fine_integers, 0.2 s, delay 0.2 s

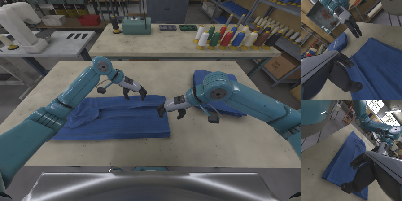R 357 -89 119, 0 0 -100, 15 99 0, 60, tips 15 9 124, 21 84 125, 4 84 125. L 473 83 101, 0 0 -100, -4 100 0, 59, tips 15 -11 124, 21 -85 126, 4 -84 125. Base. Head 0 54. Camera 149 0 531, 58 0 -81, 0 -100 0
35733,-8913,11851,2361,31320,-32,5991,1489,938,12416,2106,8443,12544,395,8415,12501,47262,8304,10095,556,-31368,20,5930,1505,-1059,12433,2078,-8544,12568,438,-8435,12528,0,0,0,-2,9480

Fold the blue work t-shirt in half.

34901,-6947,9262,1236,31401,194,6033,1497,911,12414,2102,8466,12543,399,8433,12502,50142,1868,8945,220,-31447,170,6057,1513,-905,12432,2082,-8500,12568,438,-8503,12529,-6,20,0,-17,9483
